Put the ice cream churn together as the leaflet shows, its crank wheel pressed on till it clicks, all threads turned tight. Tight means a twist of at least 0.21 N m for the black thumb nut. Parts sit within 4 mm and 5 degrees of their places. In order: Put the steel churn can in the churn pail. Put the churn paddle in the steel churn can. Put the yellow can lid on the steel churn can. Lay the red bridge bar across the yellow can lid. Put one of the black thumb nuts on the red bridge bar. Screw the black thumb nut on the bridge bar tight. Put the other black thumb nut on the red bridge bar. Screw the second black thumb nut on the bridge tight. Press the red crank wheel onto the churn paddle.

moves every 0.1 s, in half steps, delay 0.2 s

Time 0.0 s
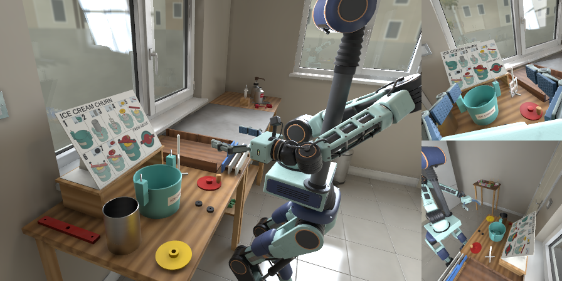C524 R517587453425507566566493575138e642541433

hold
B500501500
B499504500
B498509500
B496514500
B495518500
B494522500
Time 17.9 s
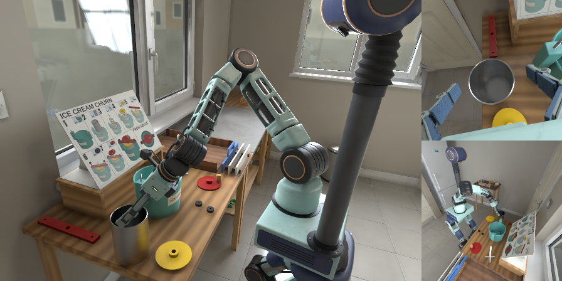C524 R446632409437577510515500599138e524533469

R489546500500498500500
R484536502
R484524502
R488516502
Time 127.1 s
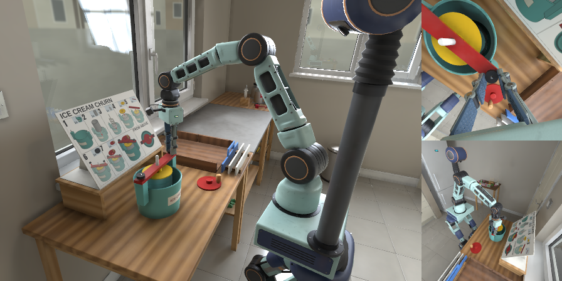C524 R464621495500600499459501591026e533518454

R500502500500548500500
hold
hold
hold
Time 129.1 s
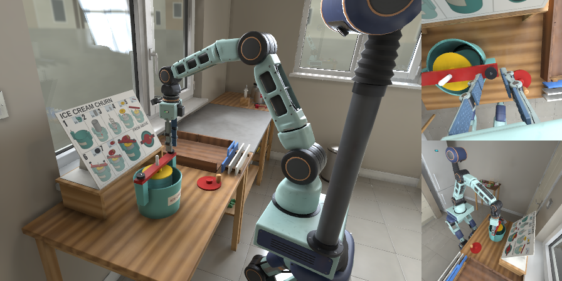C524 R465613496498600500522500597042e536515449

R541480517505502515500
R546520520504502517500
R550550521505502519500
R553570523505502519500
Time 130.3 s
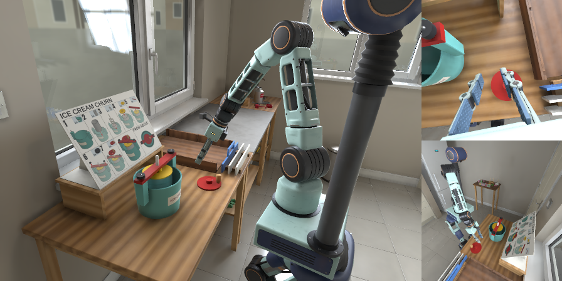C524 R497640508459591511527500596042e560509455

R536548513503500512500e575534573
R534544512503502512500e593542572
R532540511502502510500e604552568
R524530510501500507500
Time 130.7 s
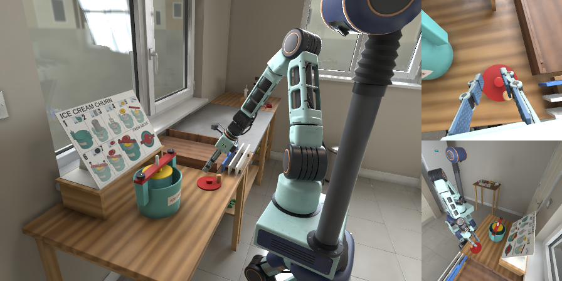C524 R505650511451586514528501596042e576517470

R515518506502500505500
R507510503
hold
hold
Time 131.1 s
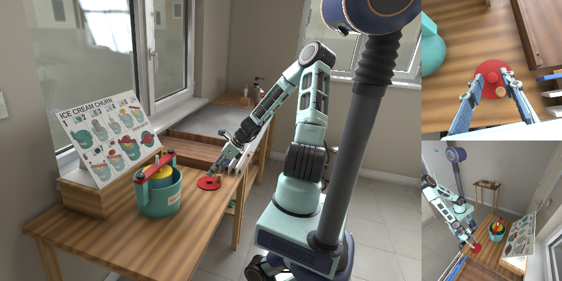C524 R509655513447584515529500596042e591525479

hold
R497518497
R494534493
R491540496
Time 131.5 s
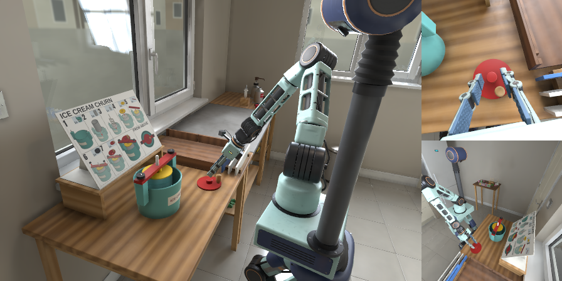C524 R508656513447584515529500596042e592527480

R487536501
R486528503
R490518502
R496508500
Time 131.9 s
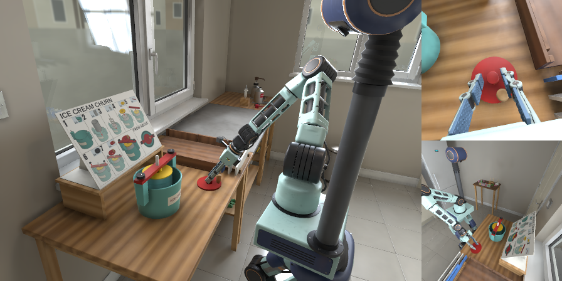C524 R506664512447584515528500596042e599539489

hold
hold
R500500500500500500478
hold
hold
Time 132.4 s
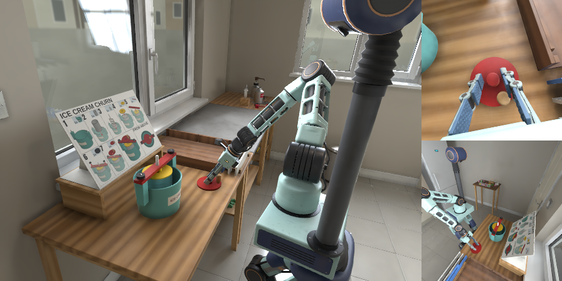C524 R505665512447583515529500596042e599541490

hold
hold
hold
hold
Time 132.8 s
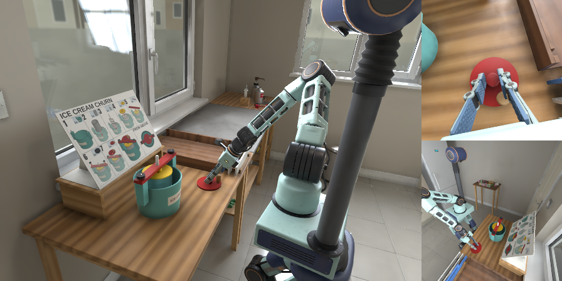C524 R505665513447583515529500596028e599541490

hold
R498476499
R497450497500498500500
R491428485500494500500
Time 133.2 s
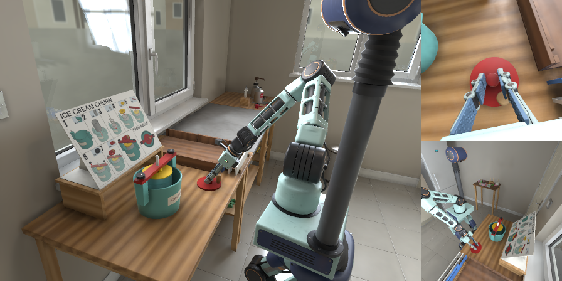C524 R505665512447583515529501596028e598538489

R482416475500492500500
R474408463500488500500
R469408456500484500500
R469410454500484500500
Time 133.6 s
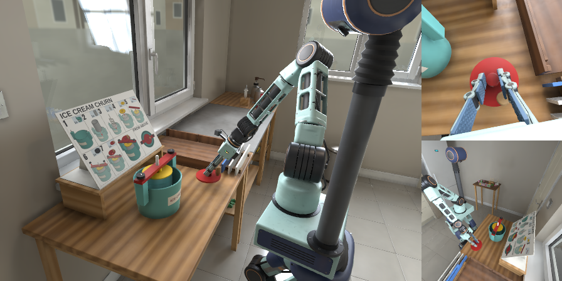C524 R503649509446583513524501597028e578515468

R471412455500484500500
R469412454500482500500
R467410455500482500500
R465412455500482500500
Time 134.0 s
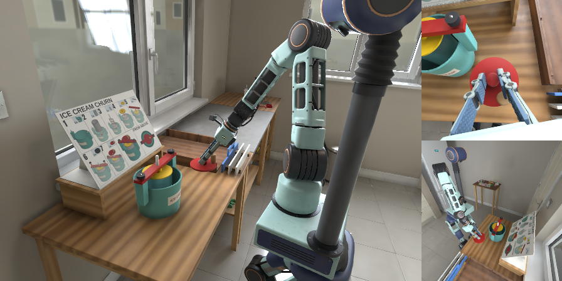C524 R496629498445584507512500599028e569505444

R459418452499482502500
R449430450499482502500
R437440449500480500500
R422456448498480499500
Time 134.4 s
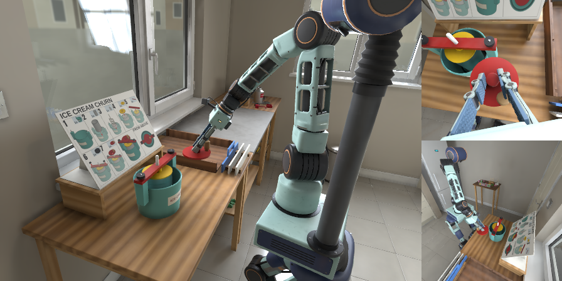C524 R488611488445584499499500600028e568502428

R414476451497480501500
R412494456499482502500
R412504461501484503500
R425508468501488503500e481512559
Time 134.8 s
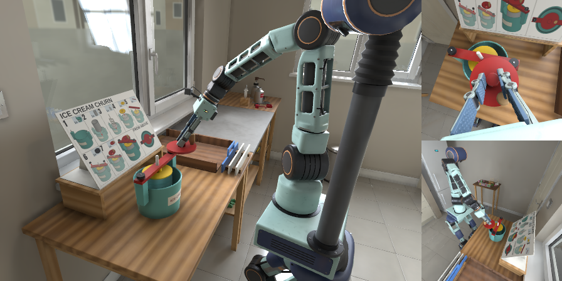C524 R472603477447584491484501599028e565503433

R441508475499490502500
R461506485499494502500
R474504489499496502500
R489502495
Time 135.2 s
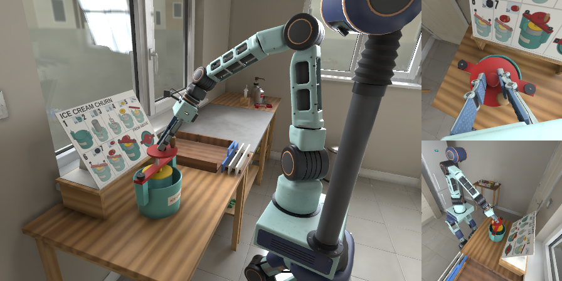C524 R457605471448584486475501597028e561505443

hold
hold
hold
R499506502
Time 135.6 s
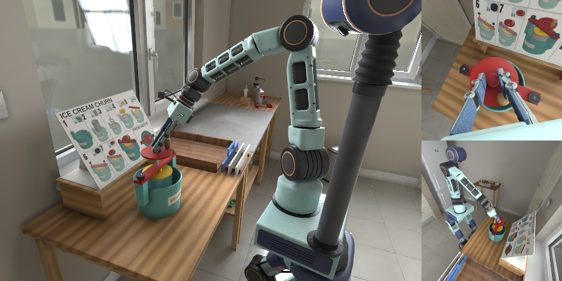C524 R454606470447584485474501597028e561506445

R499512502
R500516500
R502514501
R502516501
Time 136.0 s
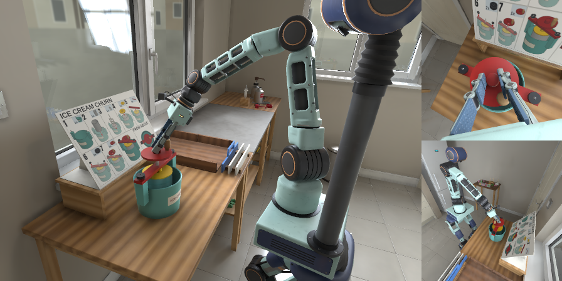C524 R454608470447584485474501597028e560506446

R500518500
R500518500
R500514500
hold
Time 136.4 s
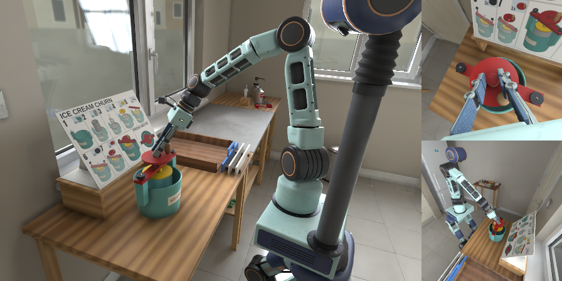C524 R454611470447584485474501597028e559507448

hold
hold
R500508500
R500516500
R500524500
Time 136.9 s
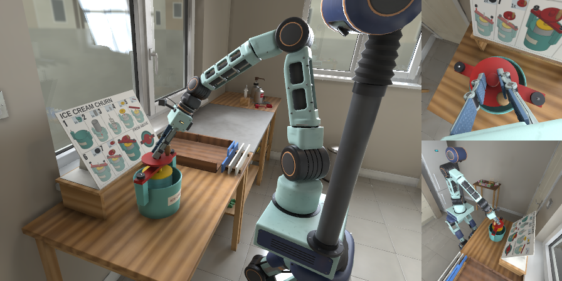C524 R454612470447584486474501597028e559507449

R500532500
R500536500
R500540500
hold
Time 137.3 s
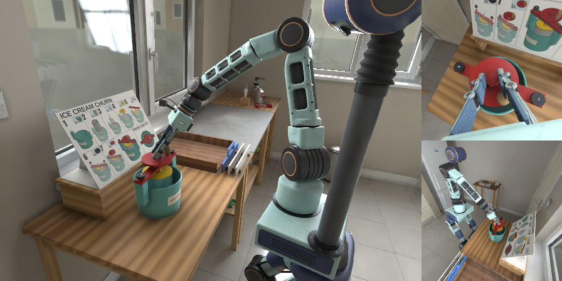C524 R454613470446583486475500597028e559508450

hold
hold
R500524500
R500512500
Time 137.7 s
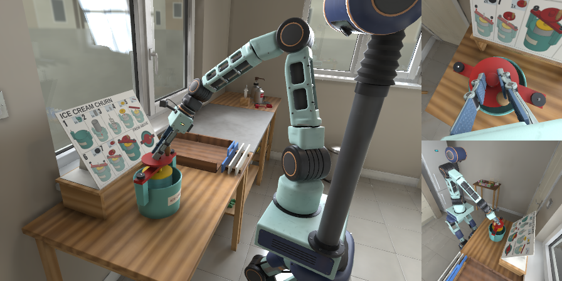C524 R454613470445582486474500597028e559508450

R500504500
R500500500500500496514
R500498500
R501498498500500500500
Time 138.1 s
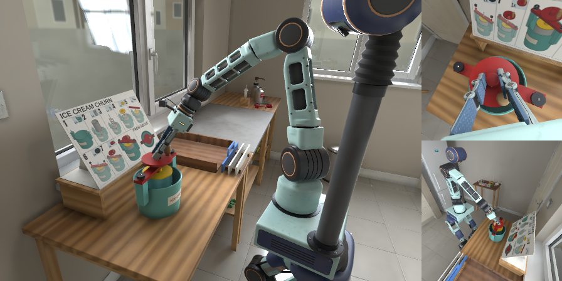C524 R454613470447584486474500597029e559508449

hold
hold
hold
R506476502
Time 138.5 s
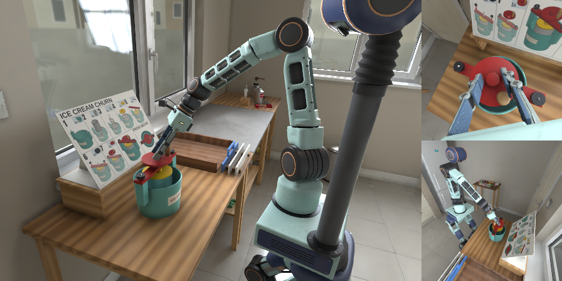C524 R454613470447584486474500597042e559507449

R516448504500500500511
R528422505
R533412510500500500523
R531418509
